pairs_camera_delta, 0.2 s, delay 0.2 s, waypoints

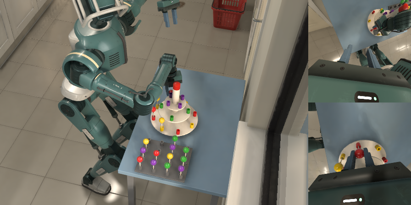R 86 -50 2102, 8 71 70, 99 -15 4, 25. L 86 -395 2077, 17 91 39, -71 38 -59, 44. Base. Camera 1577, 2 -69 -72

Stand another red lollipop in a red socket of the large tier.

R: position x=+0 y=+1 z=+1 rotation rx=+0.1 ry=+0.0 rz=+0.0 grip=+11 | L: position x=+1 y=+0 z=+0 | base forward=+0 left=+0 turn_left=+0.0
